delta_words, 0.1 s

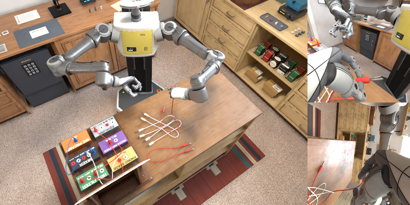R -72 1045 766, 71 56 -43, 52 0 85, 12, tips 16 31 123, 18 71 124, 6 47 80, -11 44 71. L 151 1063 797, 0 79 61, 100 0 0, 0, tips 18 -39 122, 23 -62 124, 7 -49 68, -11 -46 60. Base. Camera 1288, 1 83 55, 100 -2 0

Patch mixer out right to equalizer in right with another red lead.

R right 3 away 3 close 1t500500500i500500500m500500500r500500500 L right 4 up 53 away 6 tipnear 1 ccw 2 close 1t502483494i499516490m500500500r500501500 B500500500
